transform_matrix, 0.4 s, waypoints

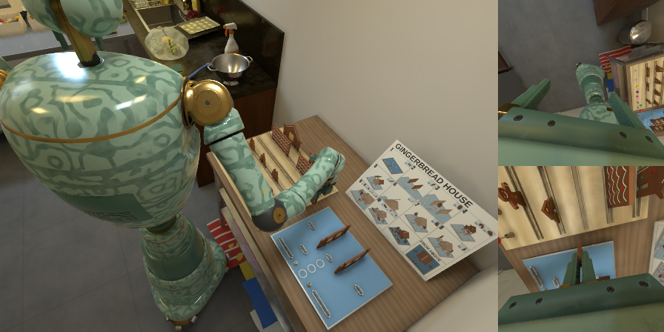R 66 -597 117, 0 0 -100, 50 -86 0, 6. L 346 223 520, 0 0 -100, 0 -100 0, 110. Base. Camera -477 -337 942, 64 0 -77, 4 -100 3
right matrix: 0.865 0.502 -0.001 0.066 0.502 -0.865 0.001 -0.597 0.000 -0.002 -1.000 0.117; gripper: 0.006
left matrix: 1.000 0.001 0.000 0.346 0.001 -1.000 -0.001 0.223 0.000 0.001 -1.000 0.520; gripper: 0.110
base: 0.000 0.000 0.000

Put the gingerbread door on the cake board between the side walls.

right matrix: 0.865 0.502 0.000 -0.072 0.502 -0.865 0.002 -0.633 0.001 -0.002 -1.000 0.155; gripper: 0.007
left matrix: 1.000 0.001 0.000 0.347 0.001 -1.000 -0.001 0.223 0.000 0.001 -1.000 0.520
